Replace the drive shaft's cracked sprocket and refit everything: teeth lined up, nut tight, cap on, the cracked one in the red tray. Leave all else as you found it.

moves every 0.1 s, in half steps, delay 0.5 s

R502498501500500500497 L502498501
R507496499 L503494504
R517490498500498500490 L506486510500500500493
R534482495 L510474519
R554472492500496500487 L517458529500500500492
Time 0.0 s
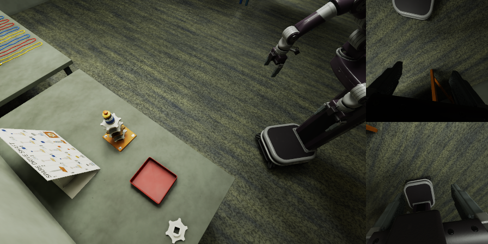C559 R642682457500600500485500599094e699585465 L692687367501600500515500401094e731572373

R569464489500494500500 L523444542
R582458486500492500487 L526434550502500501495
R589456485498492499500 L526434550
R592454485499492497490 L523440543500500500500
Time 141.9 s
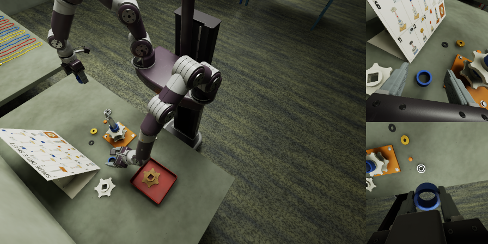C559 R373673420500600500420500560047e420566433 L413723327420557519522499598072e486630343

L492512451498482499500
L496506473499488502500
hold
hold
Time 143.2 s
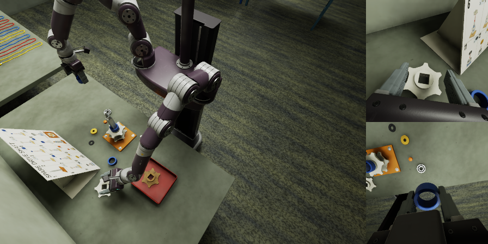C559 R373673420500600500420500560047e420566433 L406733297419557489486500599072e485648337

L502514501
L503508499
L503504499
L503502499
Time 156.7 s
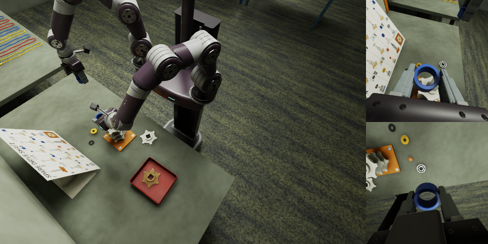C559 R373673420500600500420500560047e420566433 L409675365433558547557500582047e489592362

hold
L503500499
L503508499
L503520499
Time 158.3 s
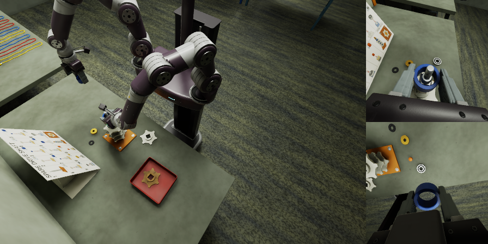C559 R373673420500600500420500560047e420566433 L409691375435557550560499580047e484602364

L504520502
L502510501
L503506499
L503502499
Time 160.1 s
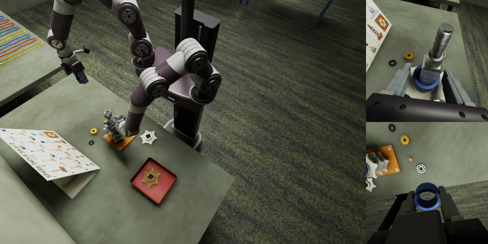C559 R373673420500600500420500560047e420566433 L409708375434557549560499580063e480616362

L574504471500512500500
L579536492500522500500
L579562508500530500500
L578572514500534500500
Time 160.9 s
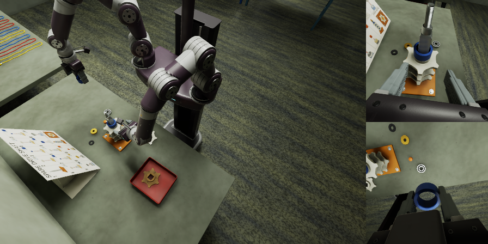C559 R373673420500600500420500560047e420566433 L426704365437557553564500577072e489611353

L555550511498524499500
L537534508498516499500
L521518504498508499500
hold
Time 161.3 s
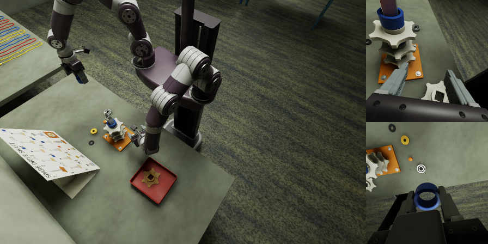C559 R373673420500600500420500560047e420566433 L444721368454556568583500556072e490624346

L504500500500502500500
L502498501
hold
L501502503
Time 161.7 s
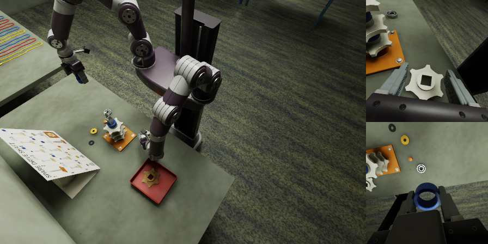C559 R373673420500600500420500560047e420566433 L455731370466557575591500542072e491633343

L500510509
L497524514
L495536518
L496538516
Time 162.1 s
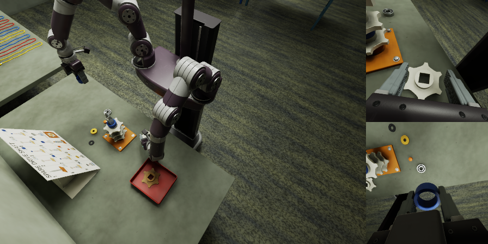C559 R373673420500600500420500560047e420566433 L457732371468557576592500539072e491634343

L497530510
L501520503
L502512501
L502508501
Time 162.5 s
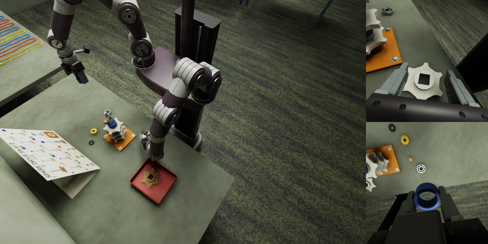C559 R373673420500600500420500560047e420566433 L456735372468557576592500539072e490637343

hold
L503502499
L503502499
L502502501500500500460
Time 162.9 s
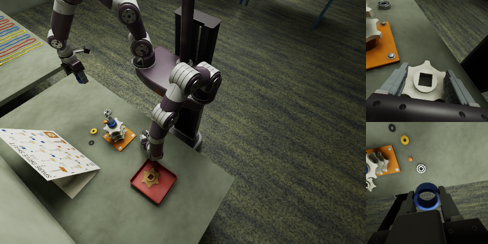C559 R373673420500600500420500560047e420566433 L455742374468557576592500539072e489643344

L502500501500500500460
L502498501500500500460
L502498501500500500490
L502492501500500500490
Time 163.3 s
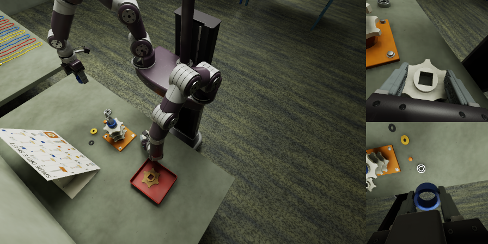C559 R373673420500600500420500560047e420566433 L455743374468557576592500539072e489645344

L503480499500500500490
L500458500500498500500
L495436502500496500500
L483416502500492500500
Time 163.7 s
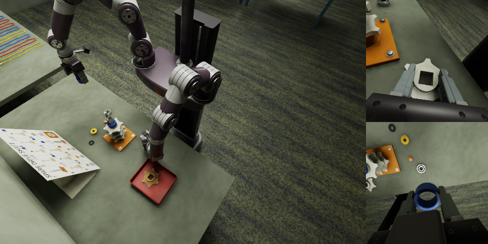C559 R373673420500600500420500560047e420566433 L455744374468557576592500539046e489645344

L470402500502488501500
L462394500502484501500
L459392501502482501500
L458392503502482501500
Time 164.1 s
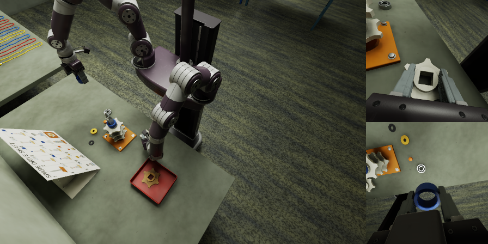C559 R373673420500600500420500560047e420566433 L455740374468557575592500540046e489641345

L456390502504482502500
L457390500504482502500
L459392501502482501500
L459392501502484501500
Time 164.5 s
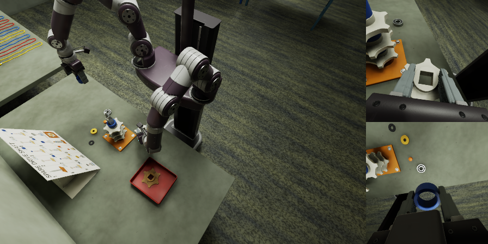C559 R373673420500600500420500560047e420566433 L449720374461558571588500548046e489622348

L459392501502484501500
L448400500502480501500
L432414501502478501500
L420446501502480501500
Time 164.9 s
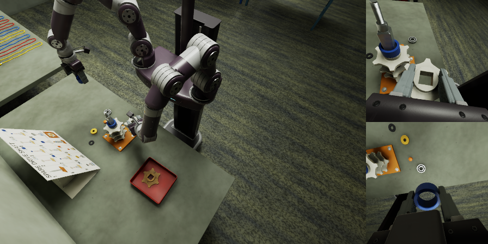C559 R373673420500600500420500560047e420566433 L441701374453558566581500558046e493603356

L413486502500482500500
L425512501500484500500
L450516501499488502500
L475508500
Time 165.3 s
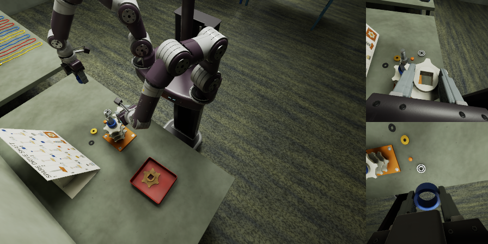C559 R373673420500600500420500560047e420566433 L430676374443558559571500570046e497588364

L494504499
L503500499
hold
hold
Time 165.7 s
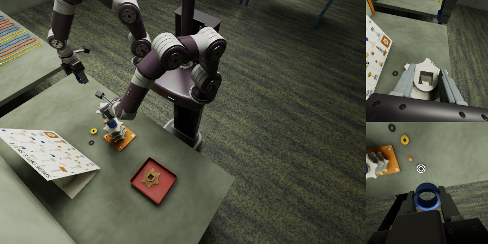C559 R373673420500600500420500560047e420566433 L413671375436558551562499579046e492588367

L502510501
L503522499
L503538499
L503548499
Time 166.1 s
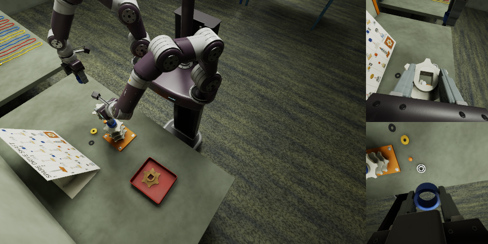C559 R373673420500600500420500560047e420566433 L409672375434557549560500580046e490589367

L504552500
L504546500
L504536500
L504530500
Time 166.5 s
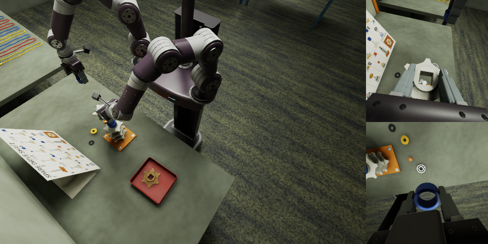C559 R373673420500600500420500560047e420566433 L409674375435557549560499580046e489591367

L504530502
L503536499
L503536499
L503534499
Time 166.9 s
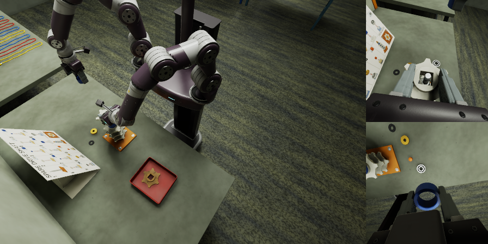C559 R373674420500600500420500560047e420566433 L409685374435557549560499580046e485598365

L503526499
L503516499
L503508499
L503504499
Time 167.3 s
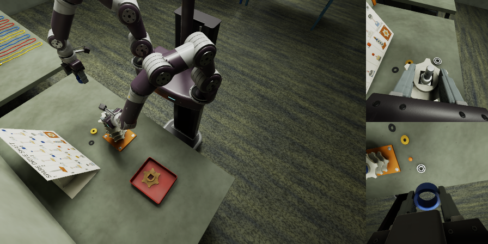C559 R373673420500600500420500560047e420566433 L409693375435557549560499580046e483604364

L503502499
L503502499
hold
hold
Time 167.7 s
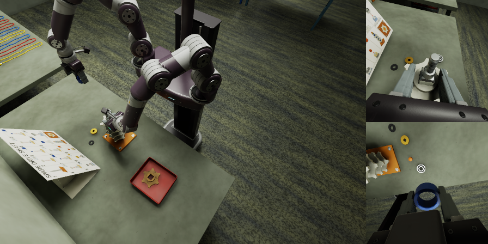C559 R373673420500600500420500560047e420566433 L409699375435557549560499580046e482608363

L503500499501498498517
L503498499
L507492495
R505498498 L516482490500500500504
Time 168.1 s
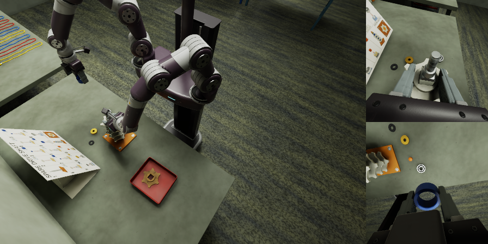C559 R373673420500600500420500560047e420566433 L409699375434557549560500580046e481609363

R511498492 L535476480
R522498480500498500500 L551472468500500500505
R537500459 L561470457
R552502439500496500500 L564466455500502500500
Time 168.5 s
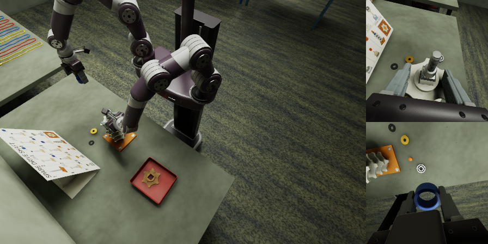C559 R373674420500600500420500560047e420566433 L409699374434557549559499580063e481609363

R561504426500496500500 L563452452
R568504418500496500500 L563438454
R571504415498494499500 L561428457
R574504414498494499500 L559426456
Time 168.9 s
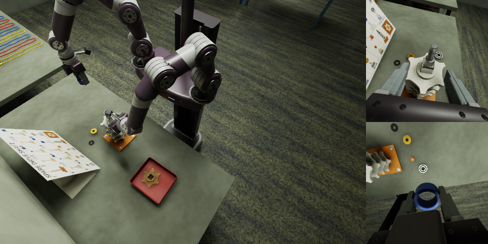C559 R376674417500600500420500559047e421566432 L416694369434557549559499581072e486604361

R573504416498496499500 L554430461500502500500
R571504415498496499500 L547438466
R566504422499496497500 L535456476
R558504431499496497500 L524472485
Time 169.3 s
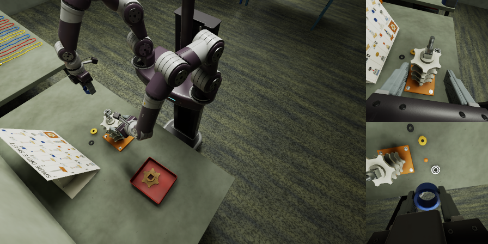C559 R387675403499600501418499558047e426565426 L428686360434557549559499580072e496595357

R542504450498496499500 L510486494
R526502468
R514498487
hold
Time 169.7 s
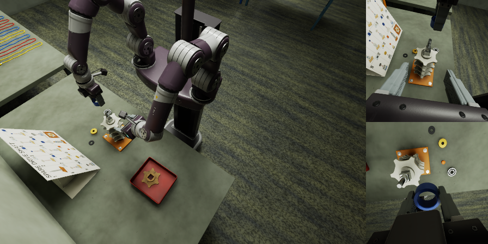C559 R401676385499600501416498555047e432566418 L439671352434557549560500580072e506585357

L503498504
hold
R500502500 L502498501
R500510500
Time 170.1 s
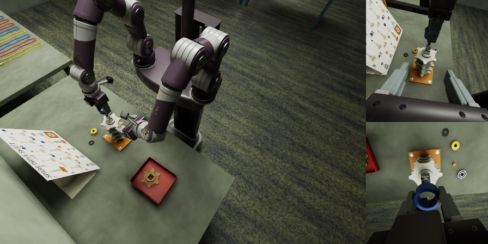C559 R410677374499600501415499552047e435567412 L442668349435557549560500580072e508583357

R499520502
R501534503
R501546503
R502550501
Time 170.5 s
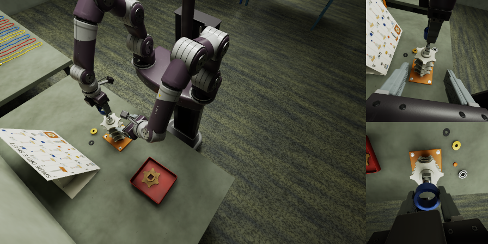C559 R411677373499600500415499552047e435567412 L442668350435557549560499580072e508583357

R502546501
R503538504
R501528503
R501524503
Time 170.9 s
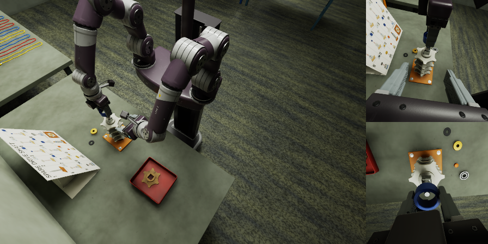C559 R411683373500600501415499552047e433569409 L442668350435557549560500580072e508583357

R502524501
R502520501
R502514501
R501510503
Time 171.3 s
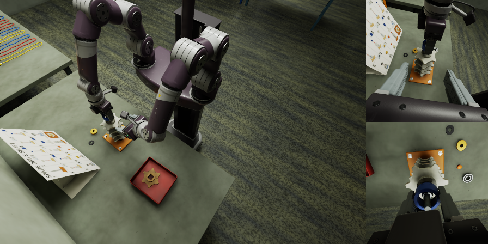C559 R411692373500600501415499552047e430575404 L442668349435557549560499580072e508583357

hold
R501502503
R502502501
hold
